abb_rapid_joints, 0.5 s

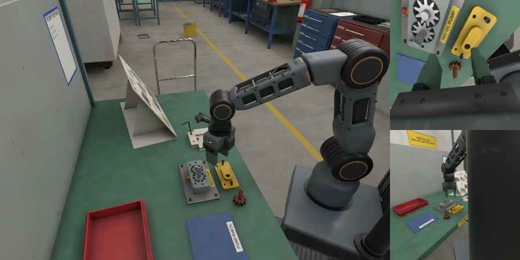R joints -23 9 109 0 62 39, 427 157 117, 1 0 -100, -28 -96 -1, 50. Torso joints 381. Base. Camera 241 696 633, 36 -72 -59, -90 -44 -1
MoveAbsJ [-23.2,8.5,109.0,-0.1,61.9,39.2], vmax, fine, tool0;
g_MoveTo 50.3;
Set_torso [380.7];
Set_base [0.0,0.0,0.0];

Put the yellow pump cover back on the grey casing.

MoveAbsJ [-20.7,6.0,119.7,-0.2,53.9,70.7], vmax, fine, tool0;
